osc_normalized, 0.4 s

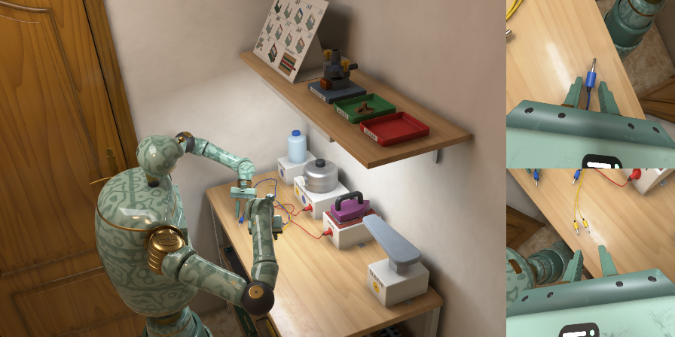R 411 -111 1086, 21 42 -88, 93 -37 5, 30. L 391 310 887, -28 -49 -82, -88 48 1, 30. Base. Camera 123 -1395 2166, 17 84 -52, 96 -25 -9

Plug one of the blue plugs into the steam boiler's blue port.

[0.000, 0.000, 0.000, 0.000, 0.000, 0.000, 0.46, -0.017, -0.029, -0.055, 0.000, 0.000, 0.000, 0.45, 0.000, 0.000, 0.000]
